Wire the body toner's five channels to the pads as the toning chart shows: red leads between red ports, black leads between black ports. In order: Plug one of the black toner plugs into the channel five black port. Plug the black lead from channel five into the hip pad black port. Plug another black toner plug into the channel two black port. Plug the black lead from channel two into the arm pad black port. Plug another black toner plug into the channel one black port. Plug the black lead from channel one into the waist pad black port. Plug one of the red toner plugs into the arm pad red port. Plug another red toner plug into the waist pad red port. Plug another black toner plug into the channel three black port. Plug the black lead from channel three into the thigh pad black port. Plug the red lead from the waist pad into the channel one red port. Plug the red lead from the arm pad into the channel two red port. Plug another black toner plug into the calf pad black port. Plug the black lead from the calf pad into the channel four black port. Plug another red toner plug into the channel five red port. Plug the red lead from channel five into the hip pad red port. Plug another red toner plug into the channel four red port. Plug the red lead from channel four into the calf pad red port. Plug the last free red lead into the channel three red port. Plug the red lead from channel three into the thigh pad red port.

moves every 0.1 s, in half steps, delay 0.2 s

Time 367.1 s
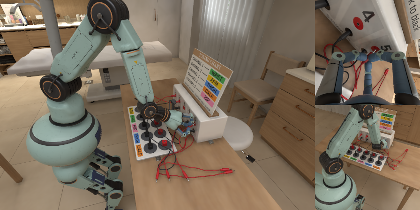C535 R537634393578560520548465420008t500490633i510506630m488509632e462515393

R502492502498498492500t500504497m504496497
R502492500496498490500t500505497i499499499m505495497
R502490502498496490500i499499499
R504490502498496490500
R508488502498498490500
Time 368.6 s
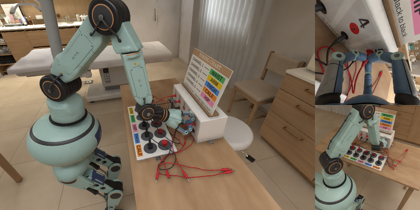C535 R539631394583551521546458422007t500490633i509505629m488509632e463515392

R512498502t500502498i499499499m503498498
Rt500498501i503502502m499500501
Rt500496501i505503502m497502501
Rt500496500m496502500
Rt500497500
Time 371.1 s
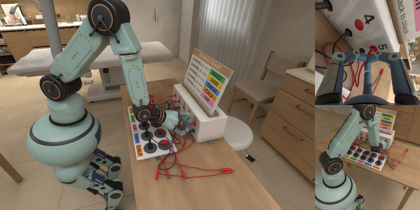C535 R535632393583551521546458422001t500491632i505503629m491506633e463516391

R524498505t500519483i480488481m525485474
R526498507
R526500507
R524500507
R524502507
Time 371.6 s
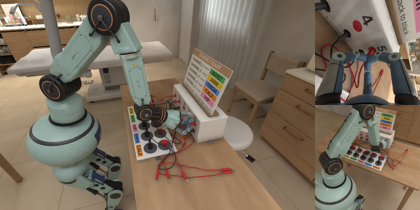C535 R537631393583552521546458422001t500491632i505503628m491505633e463516392

hold
R522504507
R512502504
R500502500498498498500t500519484i481488482
R502502502t500513489i487492489m519489482
R506502502t500501496i500499498m505497493
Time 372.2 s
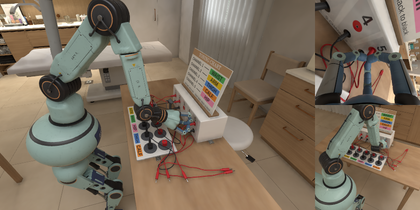C535 R536631393583551521546457422001t500491633i505503629m491505633e463516392

Rt500491500i509505503m494503499
Rt500490501i511507505m492504500
R496492500t500491502i512507506m492505502
R486484497t500497500i507504503m495503501
R484484495i502501501m499501501
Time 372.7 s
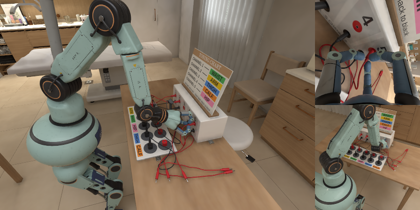C535 R536630394583551521546457423022t500481633i516509633m484509632e463515392

R490488498t500501500i499499499
hold
hold
R500500500
hold
R498498498
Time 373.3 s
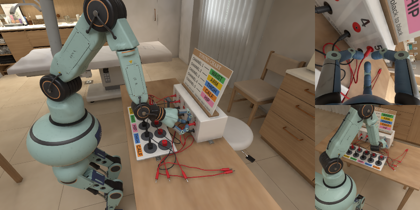C535 R534628393583551521546457422021t500482633i516509632m484510633e460513392

R490488498
R480478493502504502500
R471470475507518514500
R466468455515534527500
R472464443517544531500
R482468439517548529500
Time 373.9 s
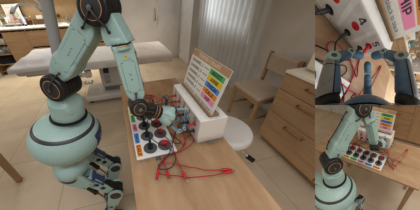C535 R529623389581556515541463417021t500482633i516509632m484510633e450504393

R490472438517552527500
R494478436515554525500
R498486438513554523500
R500494438513554523500
R500506440511554522500
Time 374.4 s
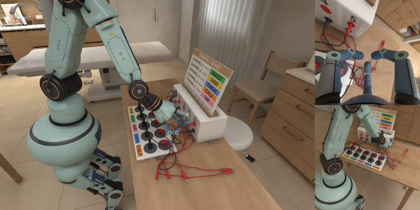C535 R525616370565575489499487401021t500482633i516509632m484510633e439497397

R498518442511554522500
R498528448509554520500
R498536450507552522500
R494550450503552524500
R490568454501552524500
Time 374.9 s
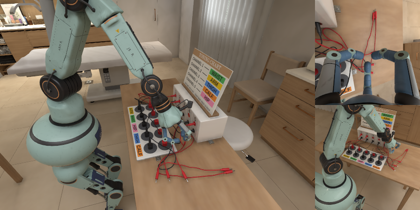C535 R523621356541587473457493410021t500482633i516509632m484510633e446501394

R489572464501544522500
R487566477499532518500
R488546488500518512500
R494524494500508506500
R498510498
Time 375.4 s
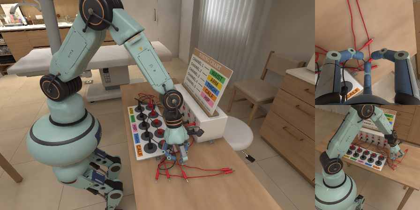C535 R519640346510593465428483433021t500482633i516509632m484510633e461514389

hold
hold
hold
R512510492
R525520485500502500500
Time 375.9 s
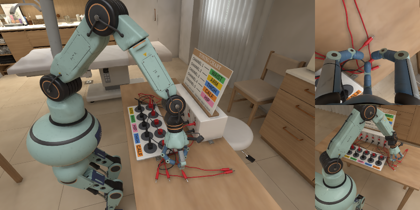C535 R518641346509593465427482434021t500482633i516509632m484510633e462515389

R525526485
R518528489500502500500
R510526492
R506524494
R504522498
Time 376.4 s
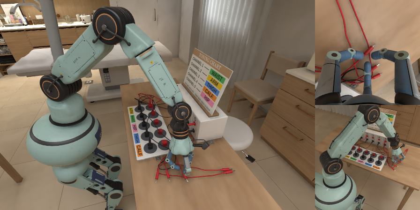C535 R524648342508593465426482435021t500482633i516509632m484510633e467522386

R504518498
R504510492
R505504486
R502508490500502500500i500501501
R500510498
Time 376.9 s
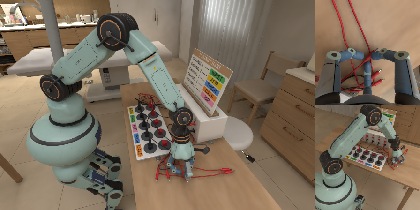C535 R525651341508593465426482435021t500482633i516509632m484510633e469525385

hold
Ri500500503
R500506500
hold
hold
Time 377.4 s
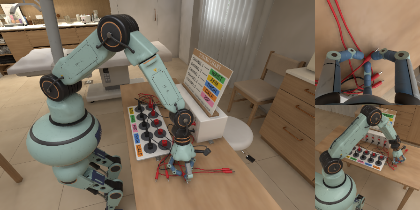C535 R525652340508593465426482436021t500482633i516509632m484510633e470526384

Ri501500502m501499499
hold
hold
hold
R498502500
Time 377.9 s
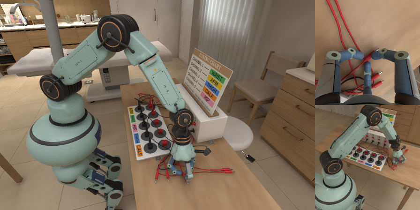C535 R525652340508593464426482436021t500482633i516509632m484509632e470526384

R500498498
R500500494
R502500490m500500501
R502500490
R502502492
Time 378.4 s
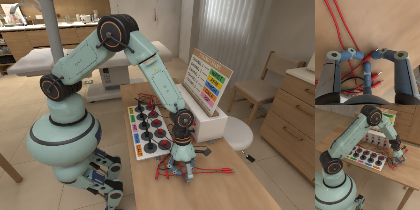C535 R525651339508593465426482436021t500482633i516509634m484509632e470526384

R502506496
R500510500i500501500
R500510502
Rm500500499
Ri500500501
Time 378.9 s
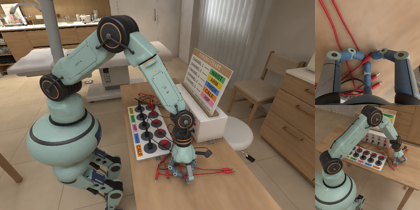C535 R526652338508593465426482436021t500482632i516510633m484509633e470527383

R498508500t500499501i500499501
Ri499499501
hold
Rt500498501
hold
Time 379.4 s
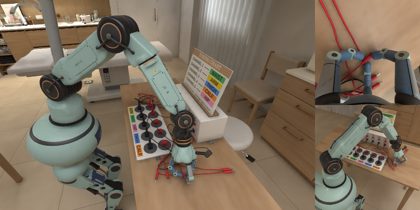C535 R526652338508593465426482436021t500482632i516510632m484509632e470527383

Rt500498502
Ri500499501m499500501
hold
hold
Ri500499502
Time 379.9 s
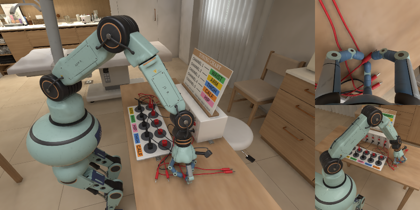C535 R525652338508593465426482436021t500482632i516509632m484509632e470527383

hold
Ri500500502
Rt500498503
Rt500497503
hold
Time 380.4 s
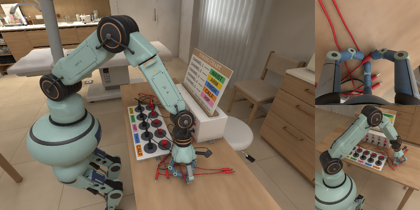C535 R525652338508593465426482436020t500482632i516509632m484509633e470526383

hold
hold
hold
hold
Ri500501501
